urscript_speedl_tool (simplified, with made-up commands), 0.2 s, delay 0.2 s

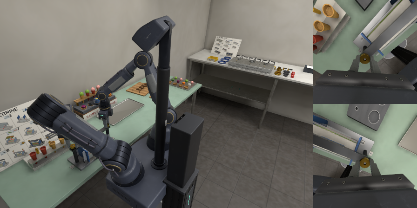R -297 746 1001, -1 100 0, 9 1 100, 29. L -437 746 801, 0 100 0, 100 0 7, 29. Base. Camera 888, 2 50 86, 100 -3 0

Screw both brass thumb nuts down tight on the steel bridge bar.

right: speedl(in_tool([0.000, 0.000, 0.000, -0.02, 0.03, 1.95]), a=5)
right: rq_move(254)
left: speedl(in_tool([0.002, 0.000, -0.002, -0.01, 0.00, 1.96]), a=5)
left: rq_move(255)
set_base([0.000, 0.000, 0.00])
